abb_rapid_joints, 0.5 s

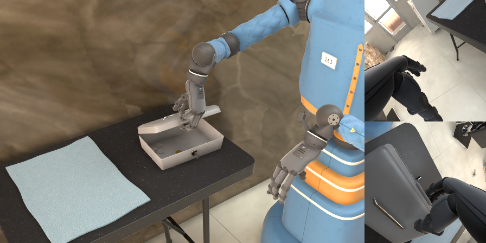R joints 68 22 -49 79 44 -93 -64, 648 -212 162, 40 -57 -72, 5 80 -60, 50, tips 17 17 124, 27 83 125, 6 85 125, -13 40 65. L joints 35 25 -35 112 15 -90 40, 541 171 87, 0 0 -100, -100 0 0, 96, tips 17 13 122, 29 -106 123, 6 -107 125, -18 -107 121. Torso joints 315. Camera 1315 779 895, -48 -70 -54, -82 57 -1
T_ROB_R: MoveAbsJ [67.9,21.7,-48.7,78.6,43.5,-93.2,-64.2], vmax, fine, tool0;
T_ROB_R: g_MoveTo 50.0;
T_ROB_R: Set_thumb [17.3,17.2,123.9];
T_ROB_R: Set_index [26.8,82.5,125.2];
T_ROB_R: Set_middle [5.6,84.7,124.8];
T_ROB_R: Set_ring [-13.2,40.5,65.2];
T_ROB_L: MoveAbsJ [35.3,25.2,-35.1,111.9,14.9,-89.7,39.9], vmax, fine, tool0;
T_ROB_L: g_MoveTo 96.0;
T_ROB_L: Set_thumb [16.9,12.6,122.0];
T_ROB_L: Set_index [29.1,-106.0,123.5];
T_ROB_L: Set_middle [5.6,-106.9,124.6];
T_ROB_L: Set_ring [-18.0,-107.0,121.0];
Set_torso [315.3];

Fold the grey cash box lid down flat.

T_ROB_R: MoveAbsJ [65.6,16.8,-58.3,75.5,32.2,-89.3,-63.3], vmax, fine, tool0;
T_ROB_R: g_MoveTo 60.6;
T_ROB_R: Set_thumb [17.0,9.0,123.6];
T_ROB_R: Set_index [27.3,84.7,124.8];
T_ROB_R: Set_middle [5.6,86.2,124.6];
T_ROB_R: Set_ring [-13.2,40.6,65.5];
